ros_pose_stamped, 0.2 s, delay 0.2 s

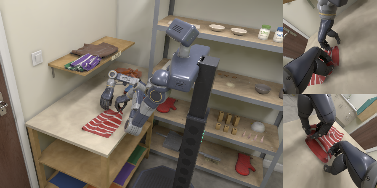R 532 -43 839, -1 3 -100, -12 99 3, 46, tips 15 17 124, 21 77 125, 4 77 125, -13 78 122, -28 80 109. L 424 -28 865, 5 1 -100, -97 -22 -5, 1, tips 15 -38 123, 21 -55 125, 4 -54 125, -13 -50 122, -28 -51 109. Base. Camera -221 1254 1837, 31 -80 -50, -91 -40 7
right_pose: {position: {x: 0.5324, y: -0.0426, z: 0.8386}, orientation: {x: 0.060, y: -0.998, z: -0.016, w: 0.002}}
right_gripper: {position: 0.0458}
right_thumb: {thumb_x: 0.0147, thumb_y: 0.0165, thumb_z: 0.1239}
right_index: {index_x: 0.0207, index_y: 0.0774, index_z: 0.1251}
right_middle: {middle_x: 0.0040, middle_y: 0.0772, middle_z: 0.1251}
right_ring: {ring_x: -0.0126, ring_y: 0.0779, ring_z: 0.1218}
right_little: {little_x: -0.0278, little_y: 0.0797, little_z: 0.1095}
left_pose: {position: {x: 0.4240, y: -0.0280, z: 0.8649}, orientation: {x: -0.782, y: 0.623, z: -0.016, w: 0.022}}
left_gripper: {position: 0.0008}
left_thumb: {thumb_x: 0.0151, thumb_y: -0.0384, thumb_z: 0.1234}
left_index: {index_x: 0.0205, index_y: -0.0547, index_z: 0.1247}
left_middle: {middle_x: 0.0038, middle_y: -0.0538, middle_z: 0.1251}
left_ring: {ring_x: -0.0130, ring_y: -0.0499, ring_z: 0.1219}
left_little: {little_x: -0.0280, little_y: -0.0508, little_z: 0.1089}
base: {forward: 0.0000, left: 0.0000, turn_left: 0.000}

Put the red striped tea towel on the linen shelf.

right_pose: {position: {x: 0.5297, y: -0.0435, z: 0.8197}, orientation: {x: 0.060, y: -0.998, z: -0.016, w: 0.002}}
right_gripper: {position: 0.0462}
right_thumb: {thumb_x: 0.0144, thumb_y: 0.0156, thumb_z: 0.1245}
right_middle: {middle_x: 0.0040, middle_y: 0.0765, middle_z: 0.1250}
right_ring: {ring_x: -0.0126, ring_y: 0.0780, ring_z: 0.1217}
right_little: {little_x: -0.0277, little_y: 0.0798, little_z: 0.1095}
left_pose: {position: {x: 0.4240, y: -0.0279, z: 0.8648}, orientation: {x: -0.782, y: 0.623, z: -0.015, w: 0.022}}
left_gripper: {position: 0.0000}
left_thumb: {thumb_x: 0.0161, thumb_y: -0.0468, thumb_z: 0.1206}
left_index: {index_x: 0.0202, index_y: -0.0494, index_z: 0.1227}
left_middle: {middle_x: 0.0039, middle_y: -0.0516, middle_z: 0.1241}
left_ring: {ring_x: -0.0128, ring_y: -0.0503, ring_z: 0.1214}
left_little: {little_x: -0.0279, little_y: -0.0507, little_z: 0.1089}
base: {forward: -0.0001, left: 0.0000, turn_left: 0.000}
